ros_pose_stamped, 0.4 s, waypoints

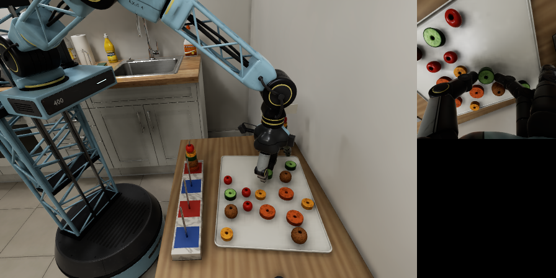R 883 35 54, 0 0 -100, 23 97 -1, 33, tips 0 -30 175, 30 116 165, 0 26 177, -30 115 165. Camera 922 -511 546, -33 76 -56, 93 35 -7
pose: {position: {x: 0.8835, y: 0.0346, z: 0.0542}, orientation: {x: -0.115, y: -0.993, z: 0.003, w: 0.001}}
gripper: {position: 0.0332}
thumb: {thumb_x: 0.0000, thumb_y: -0.0301, thumb_z: 0.1752}
index: {index_x: 0.0303, index_y: 0.1158, index_z: 0.1647}
middle: {middle_x: 0.0000, middle_y: 0.0264, middle_z: 0.1774}
ring: {ring_x: -0.0303, ring_y: 0.1149, ring_z: 0.1648}

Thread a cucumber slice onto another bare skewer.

pose: {position: {x: 0.8176, y: 0.0003, z: 0.1277}, orientation: {x: -0.250, y: -0.968, z: -0.001, w: 0.003}}
gripper: {position: 0.0184}
thumb: {thumb_x: 0.0000, thumb_y: -0.0251, thumb_z: 0.1742}
index: {index_x: 0.0303, index_y: 0.1022, index_z: 0.1733}
middle: {middle_x: 0.0000, middle_y: 0.0195, middle_z: 0.1754}
ring: {ring_x: -0.0303, ring_y: 0.1019, ring_z: 0.1734}
